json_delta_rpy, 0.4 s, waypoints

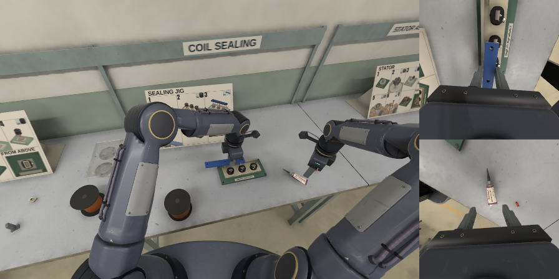R 443 -415 107, 0 0 -100, 80 -60 0, 60. L 495 -96 95, -1 0 -100, -99 -17 1, 26. Base. Head 0 49. Camera 52 -2 742, 66 0 -75, 0 -100 0

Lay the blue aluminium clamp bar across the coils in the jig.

{"right": {"position": {"x": -0.2, "y": 0.1, "z": 0.0}, "rotation": {"roll": 0.0, "pitch": 0.0, "yaw": -0.1}}, "left": {"position": {"x": 19.6, "y": -63.5, "z": -4.2}, "rotation": {"roll": -0.3, "pitch": -0.3, "yaw": 2.2}, "grip": 0.18}, "head": {"pan": -0.2, "tilt": 0.0}}
